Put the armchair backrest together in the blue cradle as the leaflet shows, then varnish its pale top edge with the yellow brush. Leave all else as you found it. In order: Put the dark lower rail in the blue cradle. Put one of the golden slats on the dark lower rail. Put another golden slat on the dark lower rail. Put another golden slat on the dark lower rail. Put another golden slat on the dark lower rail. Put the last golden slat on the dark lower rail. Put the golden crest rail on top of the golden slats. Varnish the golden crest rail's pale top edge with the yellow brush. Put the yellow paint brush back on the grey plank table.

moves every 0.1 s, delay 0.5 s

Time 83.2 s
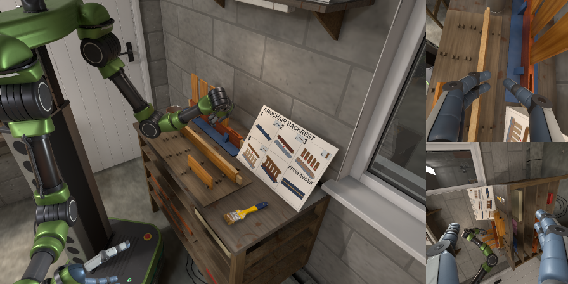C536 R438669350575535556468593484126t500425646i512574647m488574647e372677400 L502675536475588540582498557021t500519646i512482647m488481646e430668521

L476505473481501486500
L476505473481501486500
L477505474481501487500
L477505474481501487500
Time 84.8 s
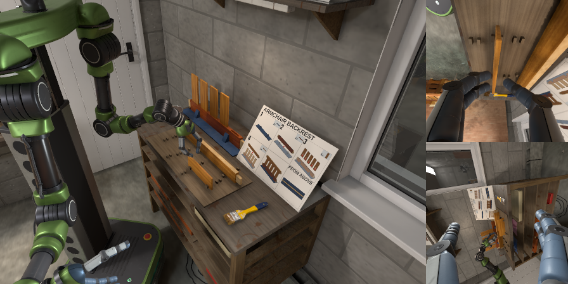C536 R438669350575535556468593484126t500425646i512574647m488574647e373677400 L477693500531588465582494557021t500519646i512482647m488481646e371678537

hold
L499506501
L499513501
L499519501
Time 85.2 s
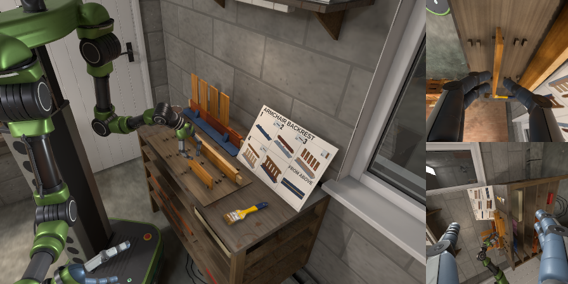C536 R438669350575535556468593484126t500425646i512574647m488574647e373677400 L476696500532588465582493557021t500519646i512482647m488481646e369678538

L499520501
L499519501
L499516501
L499510500
L499505501
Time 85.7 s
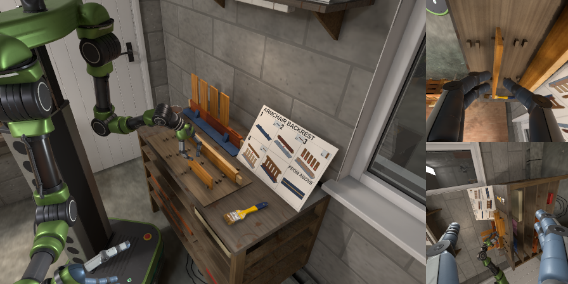C536 R438669350575535556468593484126t500425646i512574647m488574647e373677400 L477698500532588465582493557021t500519646i512482647m488481646e368677538

hold
Lt500495500i500504500m500503500
Lt500494500i500505500m500504500
Lt500494500i500505500
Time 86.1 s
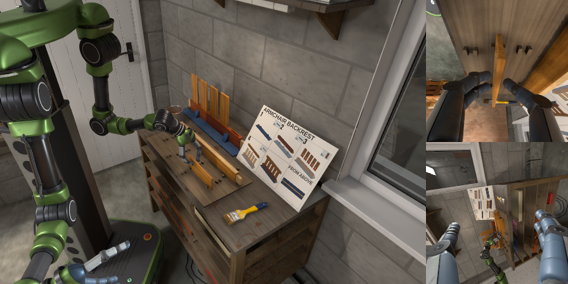C536 R438669350575535556468593484126t500425646i512574647m488574647e373677400 L477704500532588465582493557021t500519646i512482647m488481646e366677539

Lt500494500i500505500m500504501
Lt500494500i500505500m500504501
Lt500494500i500505500m500505500
Lt500500499i500500499m500506499
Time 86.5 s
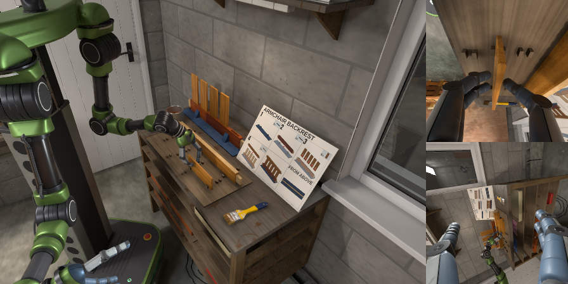C536 R438669350575535556468593484126t500425646i512574647m488574647e373677400 L476706500532588465582493557019t500518646i512482647m488482646e365677539

Lt500494497i500505498m500504498
Lt500485493i500511495m500510496
Lt500477488i500517493m500515493
Lt500476487i500519492m500518492
